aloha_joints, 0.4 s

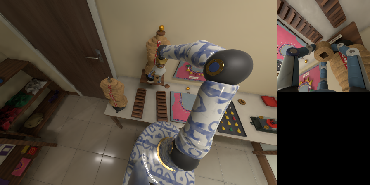R joints 1 31 35 97 -25 55 14, 513 199 267, 9 -1 -100, 86 50 8, 46, tips 0 -32 146, 27 15 146, -26 15 146. Torso joints 580. Base. Camera 5 174 831, 50 18 -84, 33 -94 0
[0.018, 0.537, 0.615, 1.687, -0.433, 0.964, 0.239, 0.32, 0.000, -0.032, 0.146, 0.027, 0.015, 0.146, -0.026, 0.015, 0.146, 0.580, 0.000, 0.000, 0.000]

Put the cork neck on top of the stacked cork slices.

[-0.137, 0.501, 0.674, 1.596, -0.419, 1.110, 0.380, 0.22, 0.000, -0.015, 0.140, 0.006, 0.003, 0.136, -0.005, 0.003, 0.136, 0.581, 0.000, 0.000, 0.000]
